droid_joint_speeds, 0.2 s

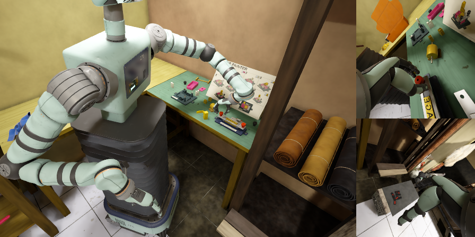R joints -36 31 2 141 39 -69 34, 242 -321 66, 0 0 -100, 100 0 0, 81, tips 13 -10 103, 18 89 104, 3 90 105. L joints 59 52 -72 76 137 -126 -109, 415 308 57, 0 0 -100, 99 -17 0, 32, tips 18 -17 104, 19 -62 105, 4 -62 105. Torso joints 256. Base. Camera 439 -581 725, -23 73 -64, 95 30 0

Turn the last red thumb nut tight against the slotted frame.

[0.00, 0.00, 0.00, 0.00, 0.00, 0.00, 0.00, 0.00, 0.000, 0.000, 0.000, 0.000, 0.000, 0.000, 0.000, 0.000, 0.000, 0.00, 0.00, 0.00, 0.00, 0.00, 0.00, 0.00, 0.57, -0.005, -0.001, 0.005, 0.005, -0.001, 0.004, -0.001, 0.019, 0.001, 0.000, 0.000, 0.000, 0.00]
